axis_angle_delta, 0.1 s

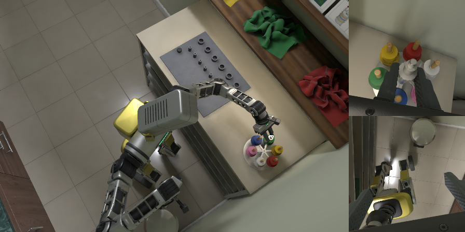R 281 -189 474, 0 0 -100, 0 -100 0, 110. L 543 362 232, 68 -16 -71, -23 -97 0, 24. Base. Camera 328 -242 1666, -18 27 -95, 82 57 1

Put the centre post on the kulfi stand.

right position: 0.0 0.0 0.0; rotation: 0.68 0.61 -0.40 0.1
left position: 1.8 -1.0 -0.6; rotation: 0.20 -0.25 -0.95 1.6; gripper: 1.2
base: 0.0 0.0 0.0
